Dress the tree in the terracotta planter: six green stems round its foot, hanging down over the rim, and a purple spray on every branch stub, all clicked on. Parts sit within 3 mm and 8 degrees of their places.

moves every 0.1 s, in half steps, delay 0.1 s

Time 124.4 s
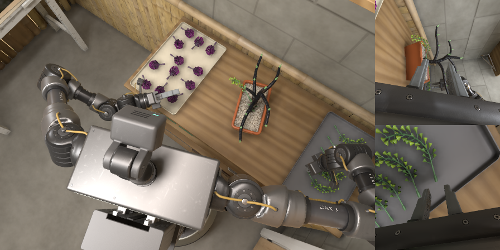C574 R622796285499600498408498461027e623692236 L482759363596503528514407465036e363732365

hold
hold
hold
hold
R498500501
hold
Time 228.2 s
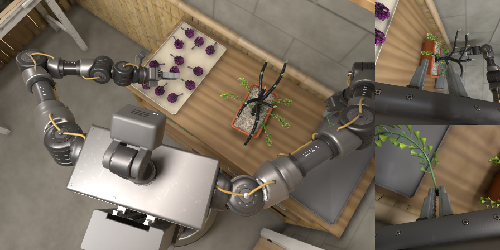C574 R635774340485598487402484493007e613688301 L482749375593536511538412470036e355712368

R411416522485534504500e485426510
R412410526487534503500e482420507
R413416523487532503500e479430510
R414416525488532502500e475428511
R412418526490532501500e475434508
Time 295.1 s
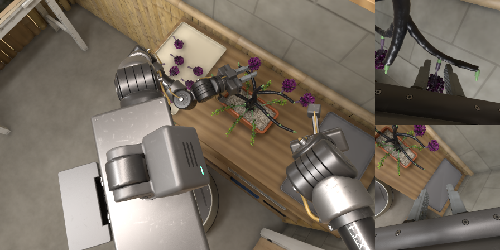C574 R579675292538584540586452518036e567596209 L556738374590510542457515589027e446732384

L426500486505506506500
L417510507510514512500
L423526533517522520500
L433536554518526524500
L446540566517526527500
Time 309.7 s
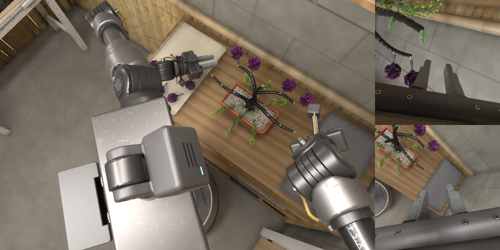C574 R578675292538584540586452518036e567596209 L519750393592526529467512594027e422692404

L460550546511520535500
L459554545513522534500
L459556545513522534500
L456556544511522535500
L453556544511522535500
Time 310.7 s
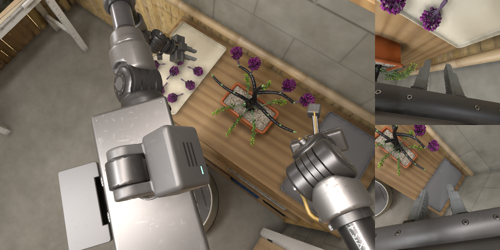C574 R579675292538584540586452518036e567596209 L498776414571570508505484599027e438666416

L453538531513522534500
L453534529513522534500
L452530527513522534500
L454526526514520532500
L451522525515522534500
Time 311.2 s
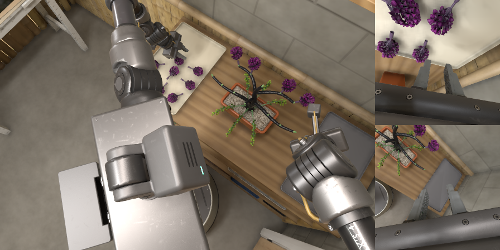C574 R579675292538584540586452518036e567596209 L487785422551586504528479594027e441663417

L452520524515522534500
L452516524514522532500
L454516520514520532500
L456514519513520531500
L462514516513518528500
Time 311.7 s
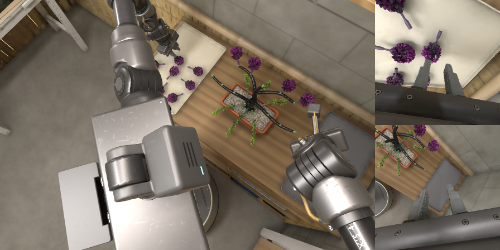C574 R579675292538584540586452518036e567596209 L476790427530595508548478585027e442662417

L467518517511516522500
L477520514507510518500
L488514507503506510500
hold
hold
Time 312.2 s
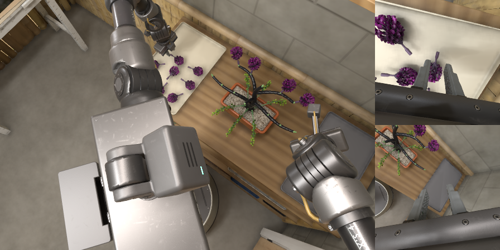C574 R578675292538584540586452518036e567596209 L469794431512598513563482576027e440666416

hold
hold
L501520502500498500500
L504538505501496502500
L505548503501494502500
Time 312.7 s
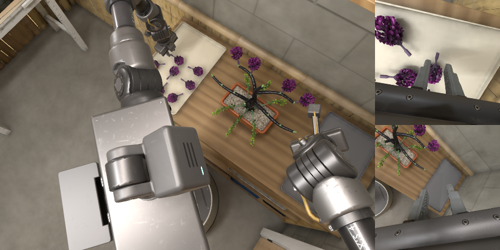C574 R579675292538584540586452518036e567596209 L469796431511598514562482576027e439667416

L505540503
L503532503
L503526503
L503520503
L501516502
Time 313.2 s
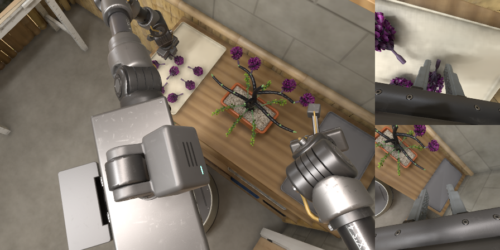C574 R579675292538584540586452518036e567596209 L470804432511598514561482577027e433681412

L500510500
hold
hold
L502500499500500500473
hold
hold
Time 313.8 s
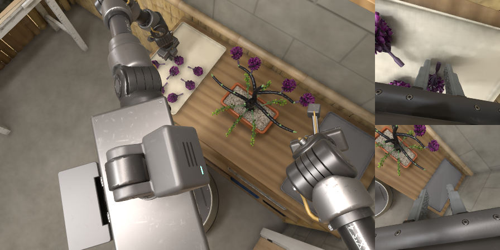C574 R579675292538584540586452518036e567596209 L470807432511598514561482577027e432684411

hold
hold
hold
L500496500
L500474500
L502450496500498497500
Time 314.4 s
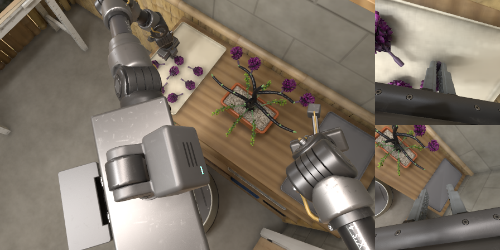C574 R579675292538584540586452518036e567596209 L470806432511598514561482577007e432684411

L516434476495494491500
L532434445490490485500
L547442419487486475500
L554454403487482469500
L558464394489482462500
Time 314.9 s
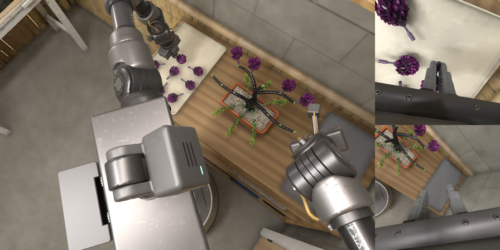C574 R579675292538584540586452518036e567596209 L475793424519598511555480581007e440666416

L558468394491482461500
L555470394495484460500
L556470398498484460500
L553470401499484459500
L554466405499486459500
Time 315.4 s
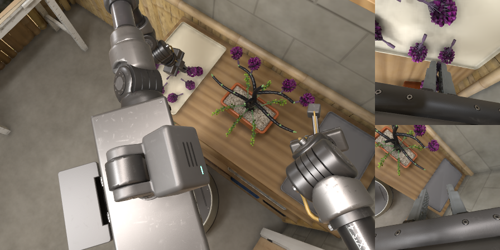C574 R579675292538584540586452518036e567596209 L487786401543590509537473589007e437668415

L552464410502486459500
L553462411504486461500
L553460417504484461500
L554456421505484459500
L555452423505484459500
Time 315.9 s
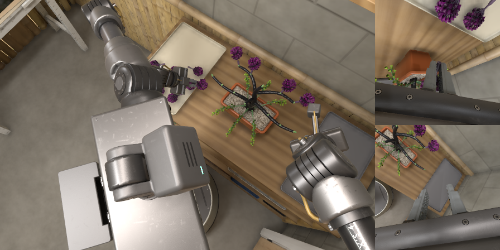C574 R578675292538584540586452518036e567596209 L501777377570569518513463592007e418691402

L555450428506484461500e453622378
L559446433505482462500
L561444436505482462500
L563438442504482461500
L566434448504482461500
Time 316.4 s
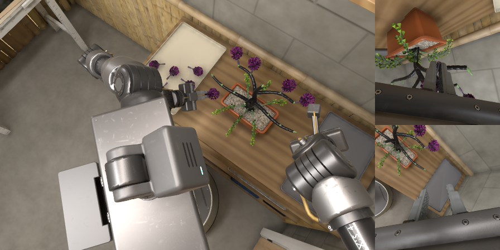C574 R578675292538584540586452518036e567596209 L515765360585543532487459590007e407720373

L568430454500480463500
L574428461499480464500
L579424470496480464500
L585420481493480464500
L587418492492480465500
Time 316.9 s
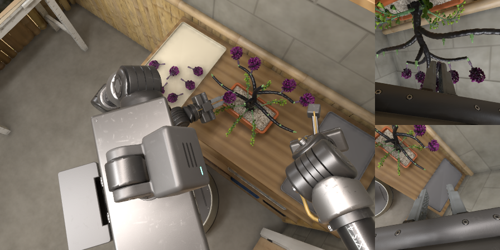C574 R578675292538584540586452518036e567596209 L532748350587516546460467586007e416741344

L588418502490480469500e617552431
L584426513487482475500e621542445
L581432519485486479500
L569448523486488483500
L558456522486490486500
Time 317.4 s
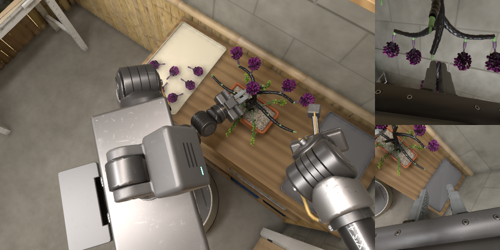C574 R579675292538584540586452518036e567596209 L552729351581501559442487580007e443753327

L544472521488492489500
L535482517491496492500
L520492512495498497500
hold
hold
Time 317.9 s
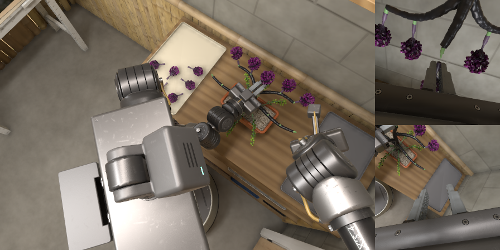C574 R579675292538584540586452518036e567596209 L563723355577500564436499577007e459754324

hold
L500500500
L500504500
L498510501499500498500
L497514500
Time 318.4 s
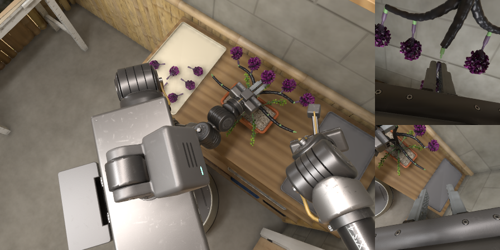C574 R579675292538584540586452518036e567596209 L563723356577500564436499577007e459754324

L497512500
L500512500
L500512500
L500516500
L497514500
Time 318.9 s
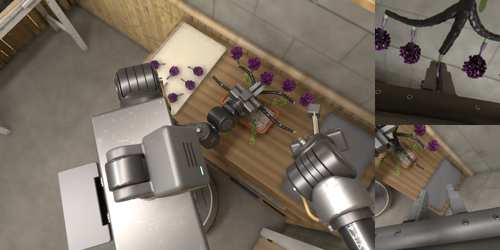C574 R579675292538584540586452518036e567596209 L563726356577500564436500577007e457754325

L497514500
L497520500
L497524500
L501502502500500500500
L500500500498500504500
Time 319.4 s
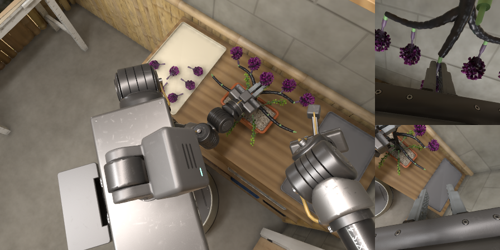C574 R578675292538583540586452518036e567596209 L563726356577497564436501577007e456754326

L498500501
hold
hold
hold
L497498500498500501500
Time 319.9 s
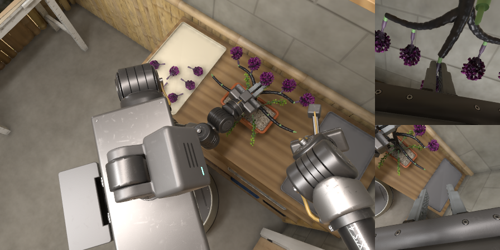C574 R579675292538584540586452518036e567596209 L563727356577499564436500577007e457754326

L497496500
L497494500
hold
L497494500500500500500
hold
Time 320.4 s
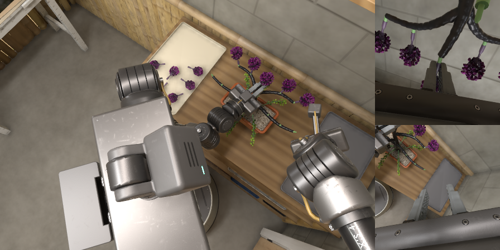C574 R579675292538584540586452518036e567596209 L563727356577500564436500577007e457754325

hold
L497498500
hold
hold
hold
hold
L499500498
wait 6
L500500500500500500520
hold
